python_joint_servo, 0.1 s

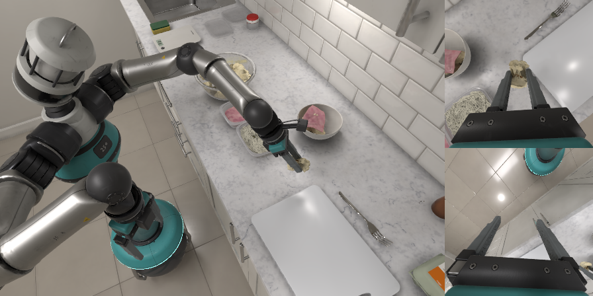R joints 119 53 -92 102 112 -106 52, 372 -208 193, 0 0 -100, 0 100 0, 80. L joints 110 20 -118 61 91 -62 -124, 640 153 102, 51 12 -86, 22 -98 0, 31. Torso joints 208. Camera 658 -362 812, -27 55 -79, 93 35 -8
right.servo_j([2.077, 0.920, -1.611, 1.782, 1.956, -1.854, 0.911])
right.gripper.move(0.080)
left.servo_j([1.918, 0.357, -2.060, 1.073, 1.585, -1.080, -2.172])
left.gripper.move(0.031)
torso.move(0.208)

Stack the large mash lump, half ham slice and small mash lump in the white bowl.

left.servo_j([1.918, 0.455, -2.051, 1.064, 1.561, -1.085, -2.215])
left.gripper.move(0.030)
